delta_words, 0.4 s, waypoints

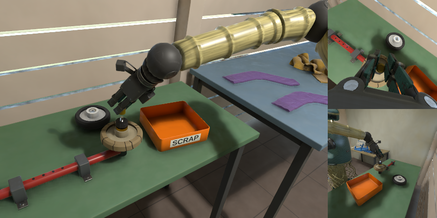R -100 409 643, -53 78 34, 53 -1 85, 21. Camera 628, 5 54 84, 100 -9 0

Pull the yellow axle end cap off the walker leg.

R left 3 down 98 near 112 ccw 6 close 21
